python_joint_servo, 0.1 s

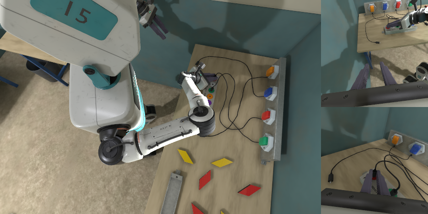R joints 93 -4 -121 89 -150 63 -69, 583 105 60, 80 20 -57, 24 -97 0, 15. L joints 92 121 -89 129 108 -57 -26, 348 413 163, 54 -32 -78, -49 -87 2, 40. Torso joints 329. Base. Camera 234 -310 861, -1 35 -94, 98 -20 -8
right.servo_j([1.631, -0.066, -2.115, 1.552, -2.613, 1.097, -1.205])
right.gripper.move(0.015)
left.servo_j([1.599, 2.109, -1.546, 2.249, 1.884, -0.995, -0.448])
left.gripper.move(0.040)
torso.move(0.329)
base.move(0.000, 0.000, 0.000)

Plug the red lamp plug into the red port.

right.servo_j([1.634, -0.065, -2.113, 1.555, -2.610, 1.099, -1.207])
right.gripper.move(0.025)
left.servo_j([1.552, 2.043, -1.476, 2.256, 1.826, -1.044, -0.246])
